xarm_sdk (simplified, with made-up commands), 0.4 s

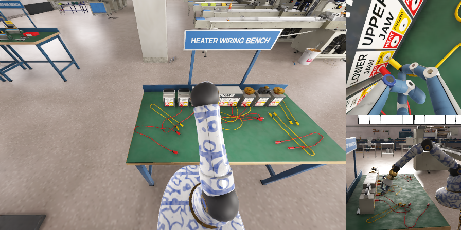R 680 -72 43, 49 -1 -87, -87 -1 -49, 13, tips 0 28 99, 8 1 142, -8 1 142. Base. Head 0 49. Camera 18 151 711, 66 0 -75, 0 -100 0
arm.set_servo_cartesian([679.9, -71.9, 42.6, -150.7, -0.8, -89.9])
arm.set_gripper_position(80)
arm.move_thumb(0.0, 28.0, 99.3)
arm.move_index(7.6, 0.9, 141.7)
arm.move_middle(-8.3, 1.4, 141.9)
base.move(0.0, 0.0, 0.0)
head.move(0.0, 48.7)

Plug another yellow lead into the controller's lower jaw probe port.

arm.set_servo_cartesian([685.1, -71.6, 42.4, -150.5, -0.8, -89.6])
arm.set_gripper_position(0)
arm.move_thumb(0.0, 28.0, 99.2)
arm.move_index(-3.5, -0.9, 135.3)
arm.move_middle(2.1, -0.5, 136.4)
base.move(0.2, 0.0, 0.0)
